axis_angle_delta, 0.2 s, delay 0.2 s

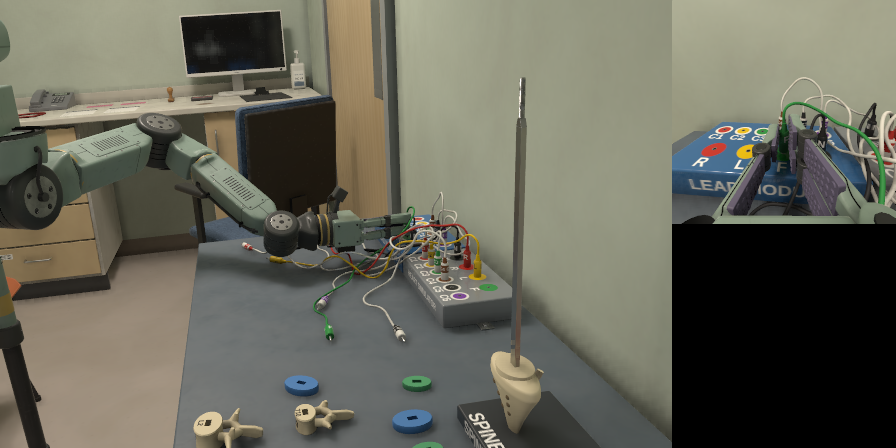R 906 104 833, 100 7 -4, 7 -100 1, 11. Base. Camera 608 -1082 1221, 13 94 -30, 99 -16 -6

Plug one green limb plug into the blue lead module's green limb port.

position: 0.0 0.0 -1.9; rotation: -0.17 0.98 -0.07 1.2; gripper: 0.0
base: 0.0 0.0 0.0
